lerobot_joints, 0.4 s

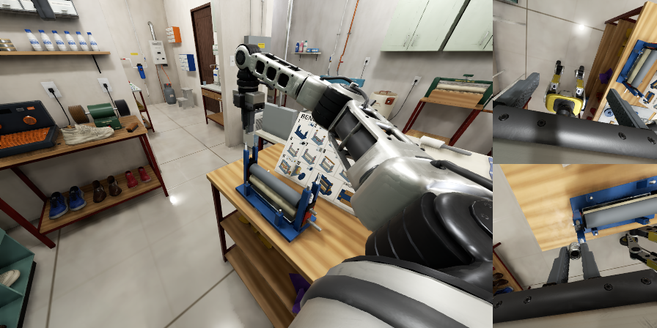R joints 99 49 -80 57 86 -108 101, 531 -418 271, 0 0 -100, -100 5 0, 20. L joints 151 -6 -127 42 -22 114 -139, 404 16 531, 0 0 -100, 0 -100 0, 110. Torso joints 462. Base. Head -40 34. Camera 108 -57 493, 63 -53 -56, -64 -77 0
{"right_j1.pos": 99.5, "right_j2.pos": 49.4, "right_j3.pos": -79.9, "right_j4.pos": 57.2, "right_j5.pos": 85.8, "right_j6.pos": -107.9, "right_j7.pos": 100.6, "right_grip.pos": 18, "left_j1.pos": 150.6, "left_j2.pos": -5.5, "left_j3.pos": -127.2, "left_j4.pos": 41.6, "left_j5.pos": -21.9, "left_j6.pos": 113.9, "left_j7.pos": -139.0, "left_grip.pos": 100, "t1.pos": 461.6, "forward.pos": 0.0, "left.pos": 0.0, "turn_left.pos": 0.0, "pan.pos": -40.0, "tilt.pos": 34.4}

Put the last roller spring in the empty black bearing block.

{"right_j1.pos": 98.7, "right_j2.pos": 51.0, "right_j3.pos": -79.6, "right_j4.pos": 59.6, "right_j5.pos": 86.1, "right_j6.pos": -107.5, "right_j7.pos": 101.4, "right_grip.pos": 15, "left_j1.pos": 150.6, "left_j2.pos": -5.6, "left_j3.pos": -127.2, "left_j4.pos": 41.5, "left_j5.pos": -21.9, "left_j6.pos": 113.9, "left_j7.pos": -139.0, "left_grip.pos": 100, "t1.pos": 461.6, "forward.pos": 0.3, "left.pos": 0.0, "turn_left.pos": 0.0, "pan.pos": -39.9, "tilt.pos": 34.4}
